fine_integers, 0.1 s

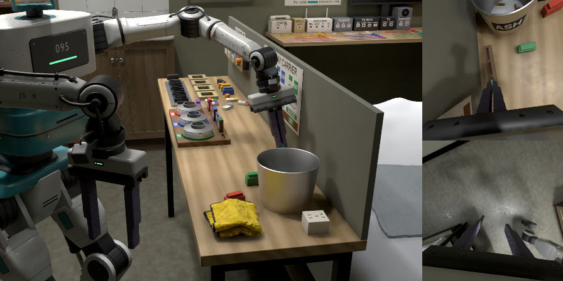R 549 -347 128, 0 0 -100, -100 -9 0, 70. L 632 343 67, 26 -2 -97, -76 -62 -19, 5. Base. Camera 1042 -943 606, -42 83 -36, 90 45 0
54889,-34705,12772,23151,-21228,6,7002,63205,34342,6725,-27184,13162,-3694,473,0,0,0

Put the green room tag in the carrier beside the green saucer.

54888,-34709,12773,23186,-21209,4,7002,61097,35268,8431,-27398,13236,-3502,487,0,1,4
